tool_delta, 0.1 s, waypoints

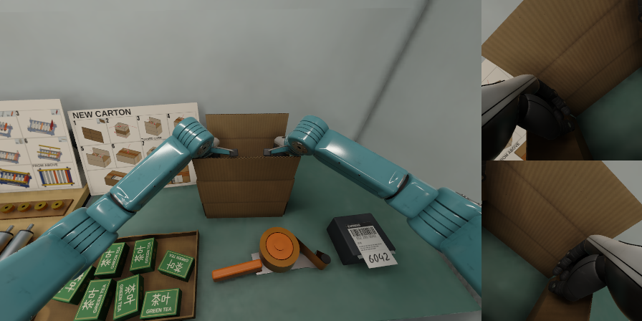R 121 454 451, -5 100 -1, -3 0 100, 11, tips 16 34 124, 21 59 126, 4 61 126. L -81 453 445, 5 100 0, 3 0 -100, 11, tips 15 -34 125, 21 -59 126, 4 -60 125. Base. Head 0 44. Camera 591, 0 69 72, 100 0 0

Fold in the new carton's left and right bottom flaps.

R518501482499524500501t500499500i499500499m499500500 L518500482500524500501t500500499i499500500m499498501 B500500500 E504499
